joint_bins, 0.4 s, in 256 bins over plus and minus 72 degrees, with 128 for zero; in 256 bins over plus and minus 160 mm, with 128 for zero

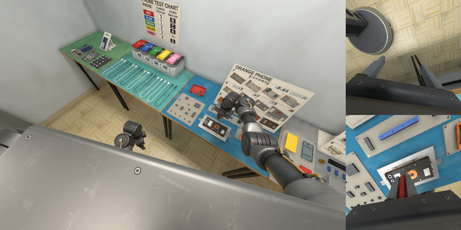R joints 40 3 -10 45 -53 -80 -92, 607 -195 100, 1 0 -100, -50 -87 0, 16. L joints -14 -7 17 110 -25 -96 -46, 309 287 63, 0 0 -100, 80 60 0, 94. Torso joints 945. Base. Camera 116 18 841, 50 13 -86, 26 -97 0

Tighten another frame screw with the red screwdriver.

136 133 111 118 115 145 90 1 128 128 128 128 128 128 128 218 128 128 128 128
